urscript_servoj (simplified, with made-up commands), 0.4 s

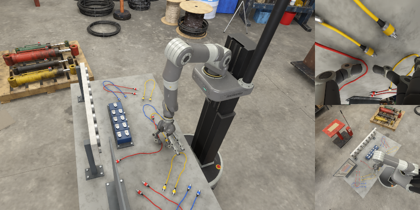R joints -21 62 -7 131 134 43 94, 420 154 855, 21 32 -93, -60 79 14, 25, tips 0 -25 157, 30 124 157, 0 23 160, -30 120 161. Torso joints 970. Base. Camera 836 868 1989, -32 -65 -69, -93 37 8
servoj([-0.3641, 1.0870, -0.1273, 2.2897, 2.3407, 0.7433, 1.6432])
rq_move(213)
set_thumb([0.000, -0.025, 0.157])
set_index([0.030, 0.124, 0.157])
set_middle([0.000, 0.023, 0.160])
set_ring([-0.030, 0.120, 0.161])
set_torso([0.970])
set_base([0.000, 0.000, 0.0000])

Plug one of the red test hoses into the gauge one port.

servoj([-0.3545, 0.9985, -0.1233, 2.3401, 2.3222, 0.6999, 1.6744])
rq_move(214)
set_thumb([0.000, -0.025, 0.158])
set_index([0.030, 0.125, 0.157])
set_middle([0.000, 0.022, 0.160])
set_ring([-0.030, 0.124, 0.157])
set_base([0.000, 0.000, -0.0003])
